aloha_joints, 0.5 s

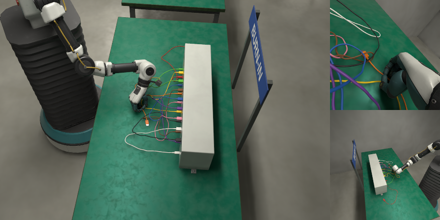R joints 6 34 71 5 -108 159, 268 -587 -4, 7 -28 -96, -97 -25 0, 0, tips 19 38 106, 20 51 108, 6 44 74, -10 40 66, -21 39 60. Torso joints 386. Base. Camera -98 -1458 1344, 29 50 -82, 89 -46 3
[0.112, 0.590, 1.246, 0.081, -1.887, 2.769, 0.00, 0.019, 0.038, 0.106, 0.020, 0.051, 0.108, 0.006, 0.044, 0.074, -0.010, 0.040, 0.066, -0.021, 0.039, 0.060, 0.386, 0.000, 0.000, 0.000]

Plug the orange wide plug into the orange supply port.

[0.085, 0.567, 1.299, 0.056, -1.899, 2.757, 0.00, 0.022, 0.064, 0.085, 0.025, 0.027, 0.085, 0.007, 0.044, 0.070, -0.010, 0.040, 0.063, -0.020, 0.039, 0.056, 0.386, 0.000, 0.000, 0.000]
